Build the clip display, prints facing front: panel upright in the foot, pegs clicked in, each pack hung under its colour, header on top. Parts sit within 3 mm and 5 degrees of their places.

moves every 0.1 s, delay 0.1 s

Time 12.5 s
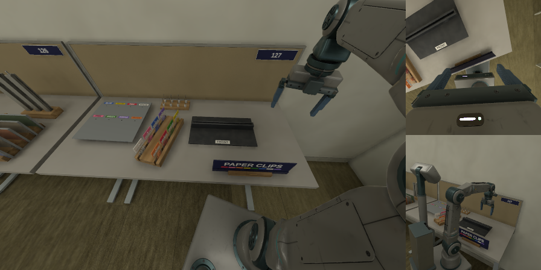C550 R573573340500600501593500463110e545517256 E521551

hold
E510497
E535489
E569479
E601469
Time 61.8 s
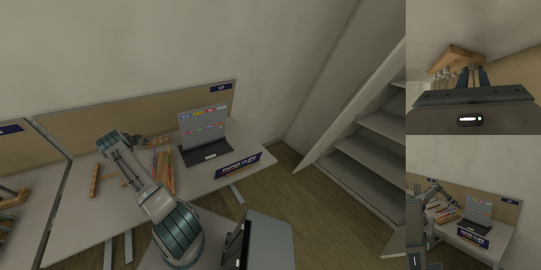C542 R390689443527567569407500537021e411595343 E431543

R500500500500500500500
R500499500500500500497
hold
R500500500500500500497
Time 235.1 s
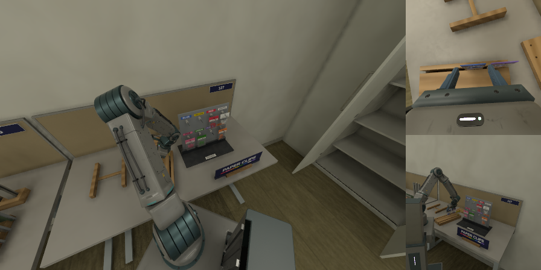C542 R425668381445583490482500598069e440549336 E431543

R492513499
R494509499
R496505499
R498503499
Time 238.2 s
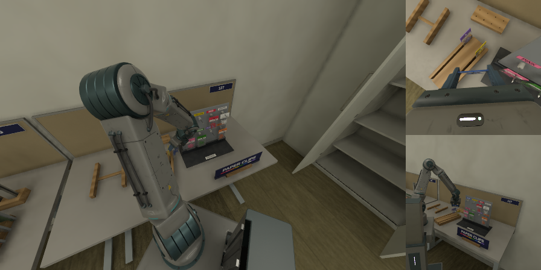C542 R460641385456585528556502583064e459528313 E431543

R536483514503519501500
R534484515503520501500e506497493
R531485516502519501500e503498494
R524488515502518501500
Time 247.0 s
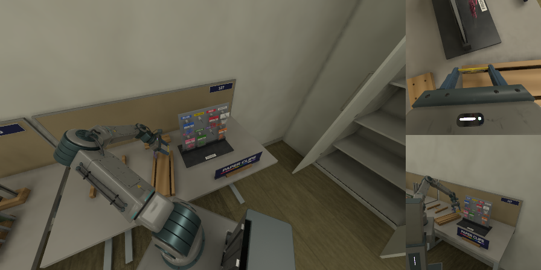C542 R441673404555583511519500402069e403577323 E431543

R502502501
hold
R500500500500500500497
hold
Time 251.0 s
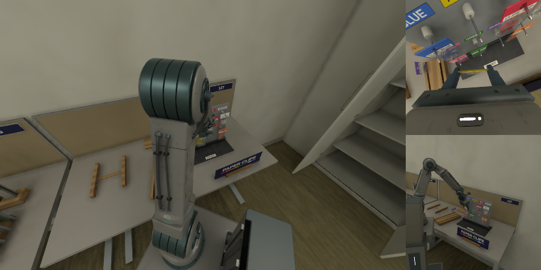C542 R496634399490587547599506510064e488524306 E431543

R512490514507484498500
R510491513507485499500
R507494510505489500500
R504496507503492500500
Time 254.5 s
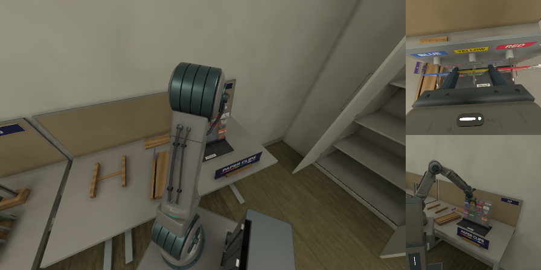C542 R497625417478582553592500539069e495528314 E431543

R507474483
R506476484500502500500
R503483488499507500500
R497490491497512500500
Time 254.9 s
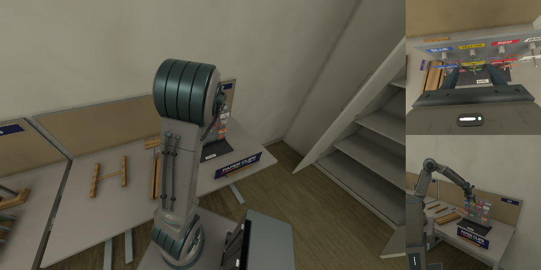C542 R500616411478582554593500538069e492525306 E431543

R491494491495514501500
R486495490493514501500
R483495489492512501500
R479495488491511502500
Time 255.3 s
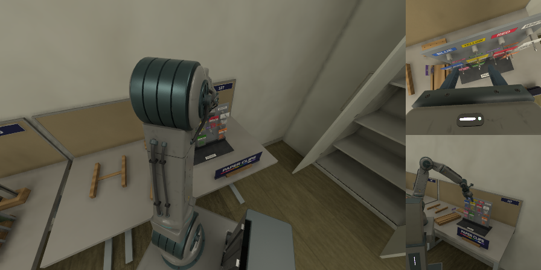C542 R495612407488585551598503518069e486523301 E431543

R477497488490512502500
R474498488489512502500
R469499488489512502500
R466501489488513503500
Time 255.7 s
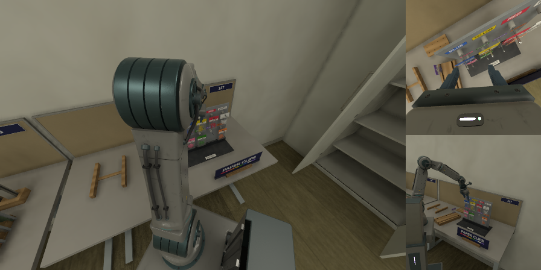C542 R485611402492592539600508501069e482522298 E431543

R462504491488515503500
R459507493488516502500
R457511495489516501500
R457515497490517501500
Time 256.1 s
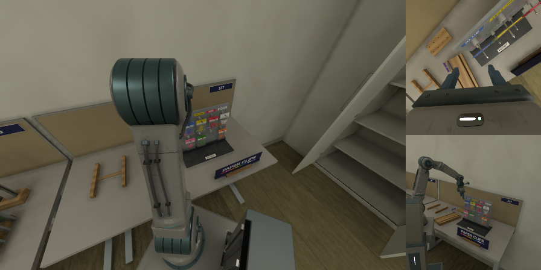C542 R468613398496597525597510478069e479523302 E431543

R458519501493518500500
R459522504495518498500
R461525505497518496500
R464527506499518495500
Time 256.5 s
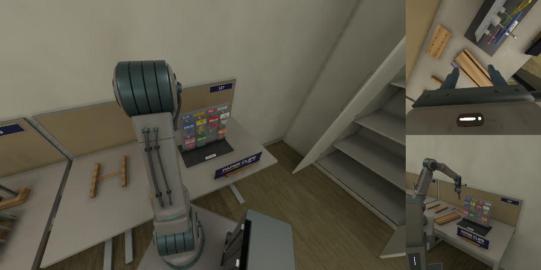C542 R451621399502599515588505453069e473526312 E431543

R467529506502518494500e477514524
R468531505504517493500
R469531504505517492500
R470531503506517491500
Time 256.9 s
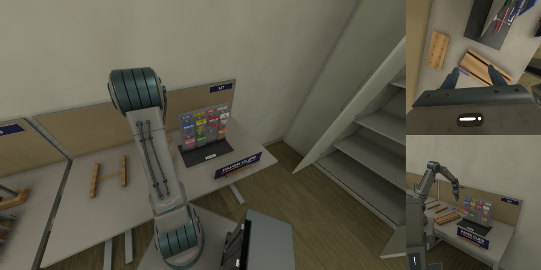C542 R436634402515598515574499432069e462532323 E431543

R472531502506517491500
R474530500507516491500
R475529499508516490500
R475529497508516489500
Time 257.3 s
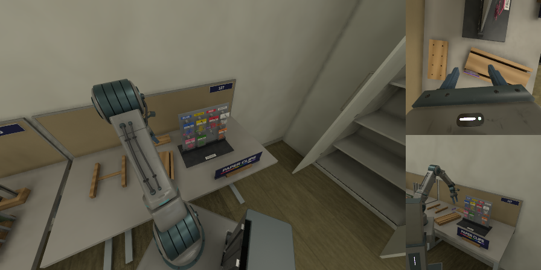C542 R425647402532593517555497417069e445541329 E431543

R477528495507516490500
R480527494507516490500
R485524494506515491500
R488522494505514493500
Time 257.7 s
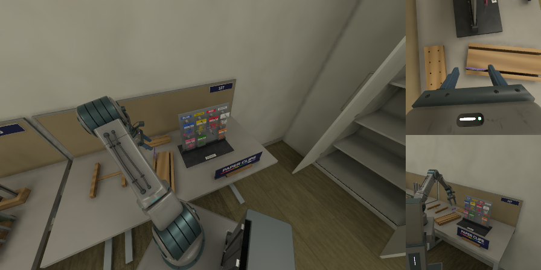C542 R416659400550585516533498406069e427554332 E431543

R495516496503512496500
R499510497502509498500
R502504499
hold
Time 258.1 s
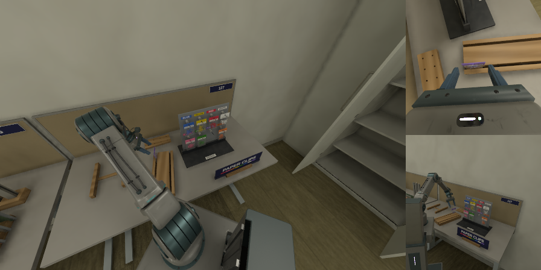C542 R414665399557581511518501402069e419564333 E431543

R500500500
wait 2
R503505501499500501500
R506510501499499502500
R509514502499499502500
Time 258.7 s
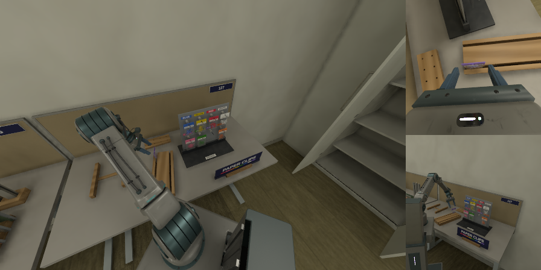C542 R414666399556582511518501402069e420564334 E431543

R510515502
R510515502e504504508
R508513502e503504507
R506509502
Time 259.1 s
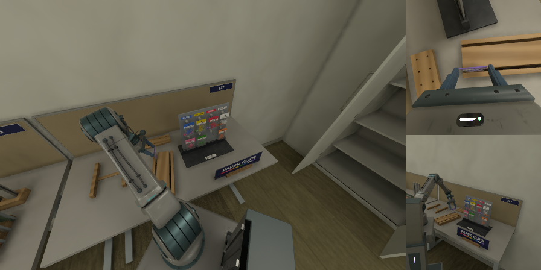C542 R418671400555583511519500402069e421566336 E431543

R504506501
R502503500
hold
hold
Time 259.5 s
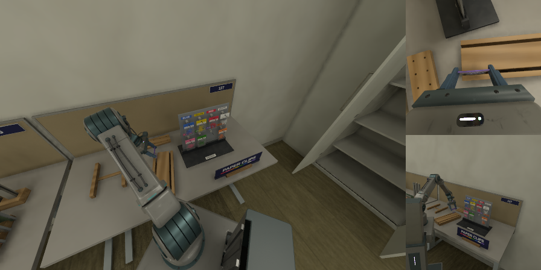C542 R420675400555583511519500402069e421567338 E431543

R499500500500500501497
hold
R500500500500500500497
hold
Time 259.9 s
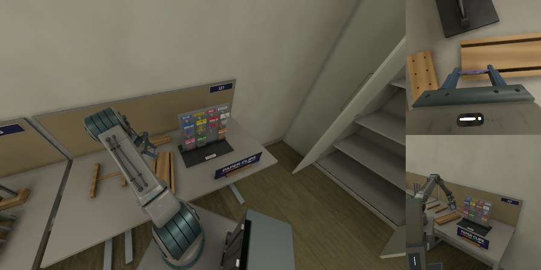C542 R420675400554583511519500402066e421567338 E431543

hold
R500500500500500500497
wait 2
R500489499
R500477499
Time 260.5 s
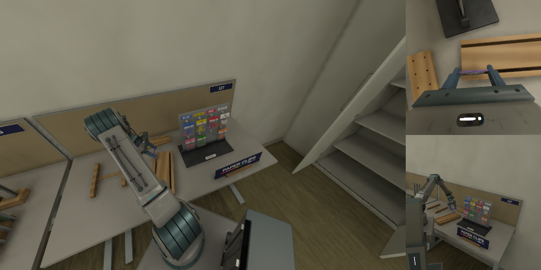C542 R420675400555583510519500402064e421567338 E431543

R501470500500498501500
R504470499500495501500
R513467497498490502500
R522463493497486504500
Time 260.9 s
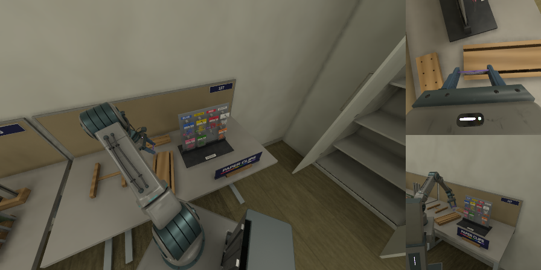C542 R421664400553584512522500402064e424559334 E431543

R531460490496483506500
R535461487496482507500
R538463486496483508500
R539465486496483508500
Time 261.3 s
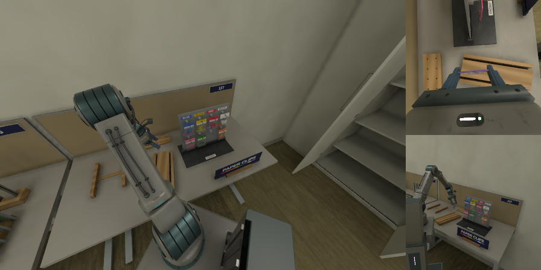C542 R432648396543588520545499411064e440541324 E431543

R539466486496483508500
R538468486497483508500
R537472488497484507500
R535476489498485506500
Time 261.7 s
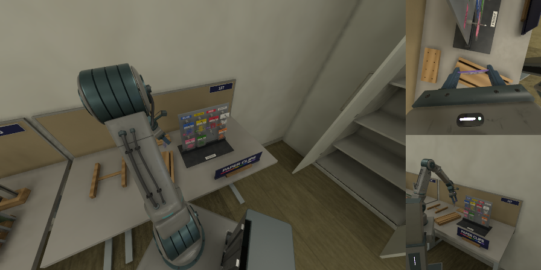C542 R448634390526593525566502425064e460527310 E431543

R531480491499486506500
R529482492499487505500
R528485494500487504500
R527488496500487504500
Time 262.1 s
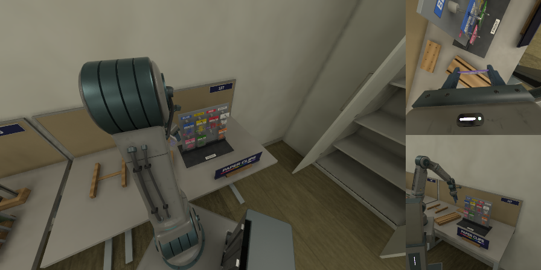C542 R460625386514595528578507438064e472522297 E431543

R526491497501488504500
R526492498501488503500
R525495499502488503500
R524497500502488503500
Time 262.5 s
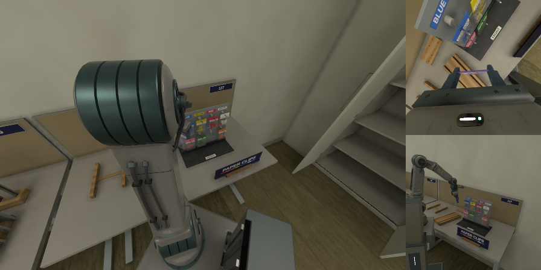C542 R473620384502595531588513455064e477520290 E431543

R524500502503489502500
R524502504503489501500
R523505505503489501500
R522507506504489501500
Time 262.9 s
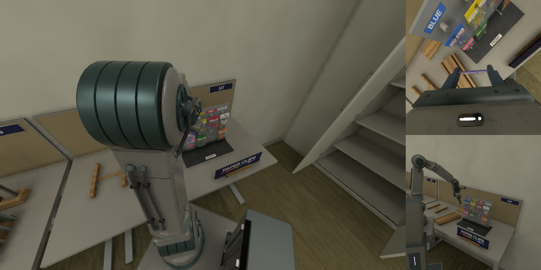C542 R484620384494594534594517471064e479520289 E431543

R522510508505489500500
R521511509505489500500
R520514510504490499500
R521516512505490499500
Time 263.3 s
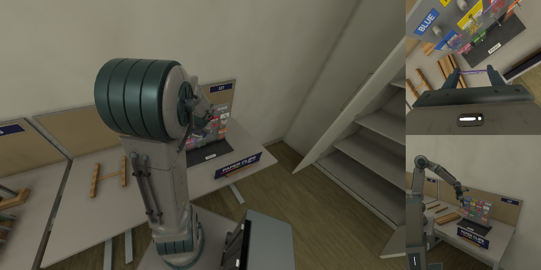C542 R493623387488591538597519487064e480521294 E431543

R520518514505490499500
R520519515505490498500
R519521516506490497500e515510527
R519524517506490497500
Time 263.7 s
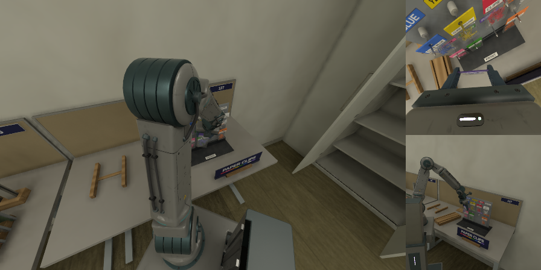C542 R502631393484589542599517502064e483524305 E431543

R521526519506490497500
R520529521507490497500
R520532523507490496500
R521533524507489495500
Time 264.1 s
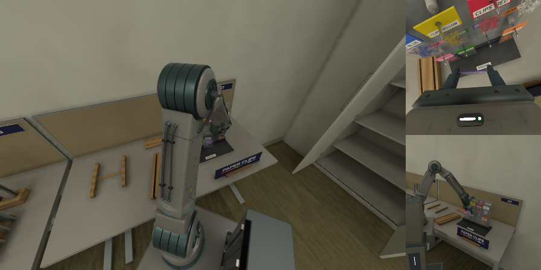C542 R510642400481586547598512517064e492529318 E431543

R520534526507489495500
R518534526507490496500
R512526521505491496500
R507516515503493497500
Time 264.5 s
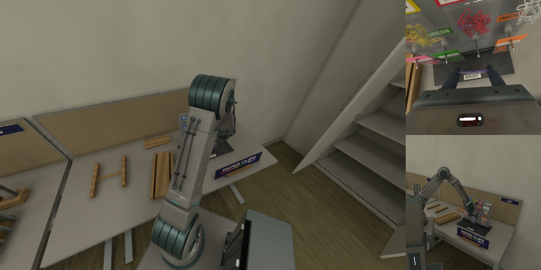C542 R519657411479583552594504533064e504540331 E431543

R502506508502496498500
hold
hold
hold
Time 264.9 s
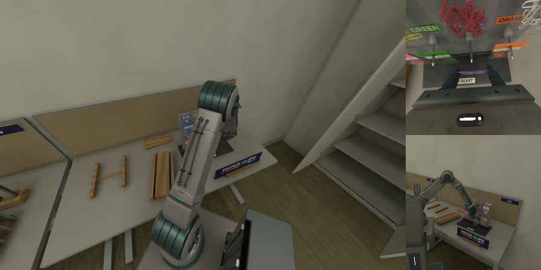C542 R521661415478582553592500539064e508544335 E431543

hold
R500497501
R499495503
R497492505499500500500
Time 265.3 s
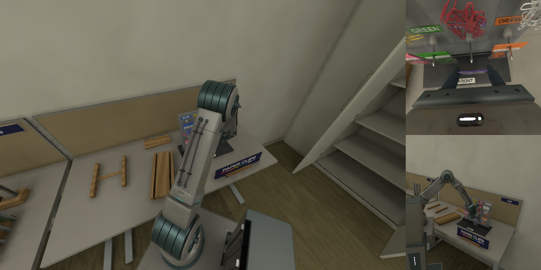C542 R521660415478582553592500539064e508544335 E431543

R496492506
R495494508
R496497509
R495499510
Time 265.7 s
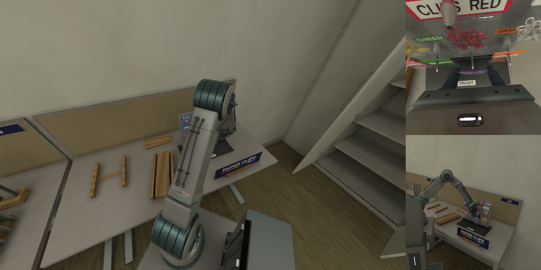C542 R519657418478582552592500539064e505543336 E431543

R495500510
R495500510
R495500511
R496501509
